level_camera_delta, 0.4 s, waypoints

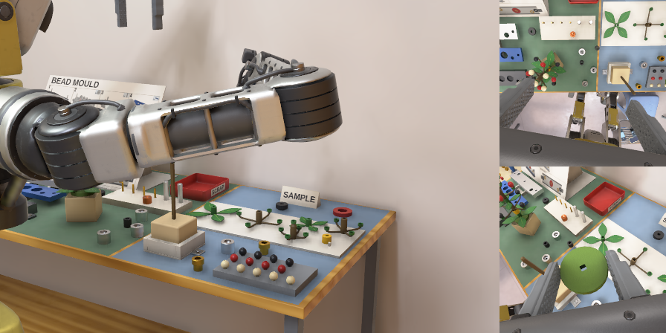R -42 278 1232, -37 62 69, 89 1 46, 54. L -237 85 1407, 0 100 0, 74 0 -67, 110. Base. Camera 527, 0 28 96, 100 0 0

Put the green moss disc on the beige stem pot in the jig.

R465507494501471500494 L500500500 B500500500
